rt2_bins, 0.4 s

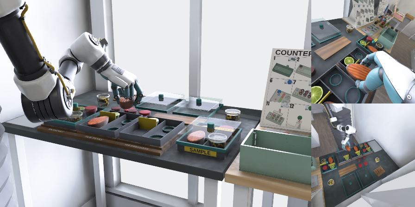R 482 -414 127, 25 -7 -97, -28 -96 0, 41, tips 15 18 125, 24 74 126, 6 74 125, -10 41 64, -22 39 58. Base. Camera -613 -435 439, 96 -6 -28, -7 -100 -2

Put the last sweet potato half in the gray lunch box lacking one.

0 128 128 128 128 128 128 185 128 128 128 128 128 128 128 128 128 128 128 128 128 128 128 128 128 125
